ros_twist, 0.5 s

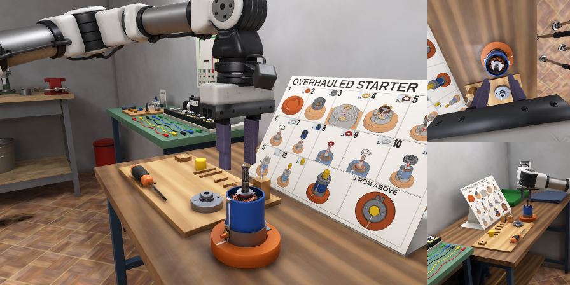R 614 -303 151, 0 0 -100, -95 31 0, 39. Camera 241 -568 298, 74 63 -25, 64 -77 -2

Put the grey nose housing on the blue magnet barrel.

twist: {linear: {x: 0.082, y: 0.189, z: -0.102}, angular: {x: -0.01, y: -0.02, z: 0.06}}
gripper: {position: 0.086}
